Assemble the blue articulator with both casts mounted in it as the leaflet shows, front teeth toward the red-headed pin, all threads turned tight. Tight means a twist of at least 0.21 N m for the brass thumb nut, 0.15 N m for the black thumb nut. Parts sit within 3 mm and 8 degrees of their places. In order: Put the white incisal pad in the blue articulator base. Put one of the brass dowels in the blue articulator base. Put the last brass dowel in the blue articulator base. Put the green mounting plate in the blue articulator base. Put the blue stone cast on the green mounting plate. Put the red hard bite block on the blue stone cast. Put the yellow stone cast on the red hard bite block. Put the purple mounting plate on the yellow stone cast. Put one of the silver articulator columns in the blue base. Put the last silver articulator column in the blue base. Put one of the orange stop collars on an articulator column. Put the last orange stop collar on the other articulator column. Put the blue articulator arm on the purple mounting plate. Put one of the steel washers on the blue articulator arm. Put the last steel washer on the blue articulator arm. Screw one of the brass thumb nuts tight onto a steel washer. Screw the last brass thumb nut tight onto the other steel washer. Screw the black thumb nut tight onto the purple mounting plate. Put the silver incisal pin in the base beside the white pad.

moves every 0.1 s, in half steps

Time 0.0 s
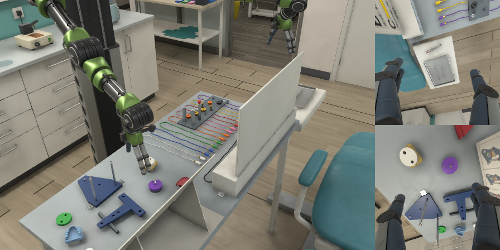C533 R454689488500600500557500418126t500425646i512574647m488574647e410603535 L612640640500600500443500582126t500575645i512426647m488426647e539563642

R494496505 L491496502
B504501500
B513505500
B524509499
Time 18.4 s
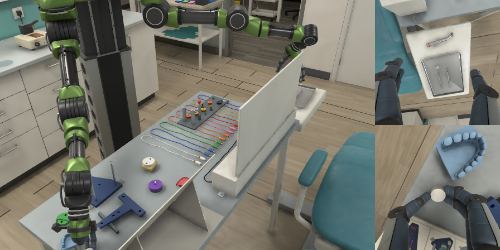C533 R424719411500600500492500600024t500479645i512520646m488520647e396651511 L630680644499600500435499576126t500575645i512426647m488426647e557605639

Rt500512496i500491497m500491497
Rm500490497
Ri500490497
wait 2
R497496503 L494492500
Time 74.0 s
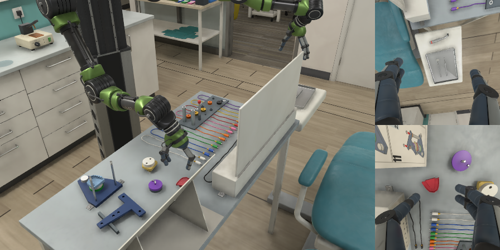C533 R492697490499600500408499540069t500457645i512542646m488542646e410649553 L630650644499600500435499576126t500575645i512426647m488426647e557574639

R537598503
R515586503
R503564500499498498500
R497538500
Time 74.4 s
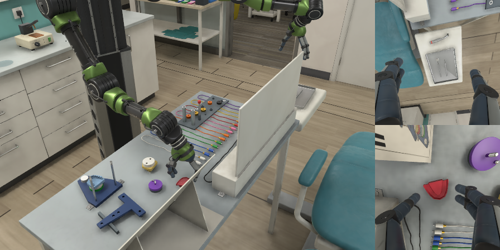C533 R497713490500600500407499538069t500457645i512542646m488542646e414646552 L630650644499600500435499576126t500575645i512426647m488426647e557574639

hold
hold
hold
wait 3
R497510503
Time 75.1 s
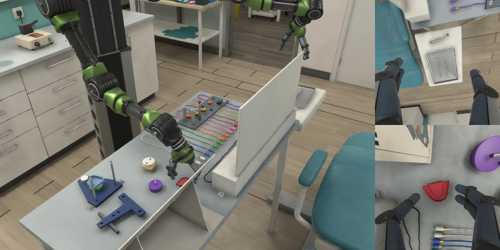C533 R497715490500600500407500538069t500457645i512542646m488542646e414646551 L630650644499600500435499576126t500575645i512426647m488426647e557574639

R497520503
R497524503
R498520501t500505500i500496500m500496500
R498514501t500511500i500489500m500488500
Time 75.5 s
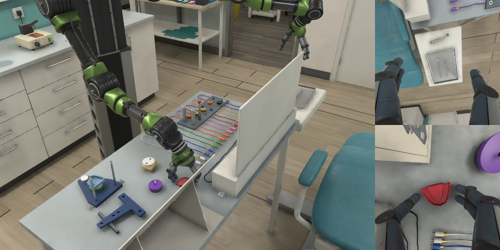C533 R497719490500600500407500538065t500459645i512541646m488541646e415646551 L630650644499600500435499576126t500575645i512426647m488426647e557574639

Rt500504500i500497500m500497500
Rt500502500i500498500m500498500
Rt500504500i500495500m500495500
Ri500495500m500495500
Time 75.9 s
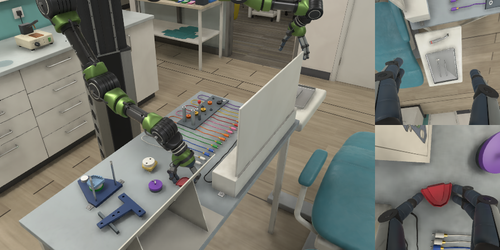C533 R497719490500600500407500538053t500465645i512535646m488535646e415646551 L630650644499600500435499576126t500575645i512426647m488426647e557574639

Rt500510499i500492499m500492499
Rt500513497i500490498m500491498
Rt500512498
R497498500t500513498i500487498m500491499
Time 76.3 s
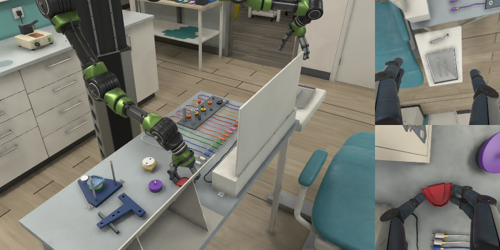C533 R497719490500600500407500538048t500468645i512534646m488531646e415646551 L630650644499600500435499576126t500575645i512426647m488426647e557574639

Rt500512498
hold
hold
R496494501 L493492501
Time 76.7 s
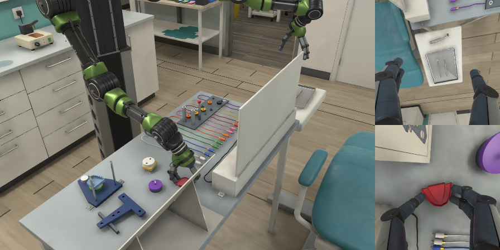C533 R497719490500600500407500538047t500468645i512534646m488530646e415646551 L630650644499600500435499576126t500575645i512426647m488426647e557574639

R496482501e503482497 L493482501e499494498
R497466500e505464496 L493464501e499478498
R497450500e505450496 L491448502e500458500
R497440503e503448497 L491438502e500448500
